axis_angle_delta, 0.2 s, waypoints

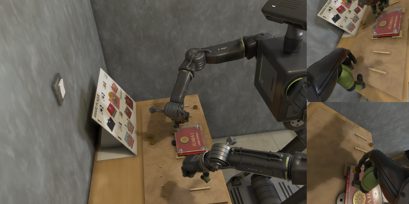R 477 -74 45, 0 1 -100, -35 -94 -1, 9, tips 18 30 107, 18 63 108, 6 45 62, -10 42 56, -22 42 50. L 450 295 129, 0 -1 -100, -69 73 -1, 21, tips 17 -21 107, 17 -72 108, 6 -44 74, -10 -40 67, -22 -39 60. Base. Camera 550 969 992, 2 -80 -59, -99 6 -11

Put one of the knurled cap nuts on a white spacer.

right position: 0.3 0.1 0.0; rotation: 0.02 0.01 -1.00 17.0; gripper: 0.0; thumb: 0.0 0.5 -0.2; index: 0.1 -0.7 -0.3; middle: 0.0 0.0 0.0; ring: 0.0 0.1 -0.1; little: 0.0 0.0 0.0
left position: 0.0 0.0 0.0; gripper: 2.2; thumb: 0.1 0.0 0.0; middle: 0.0 0.0 0.0; ring: 0.0 0.0 0.0; little: 0.0 0.0 0.0
base: 0.0 0.0 0.0
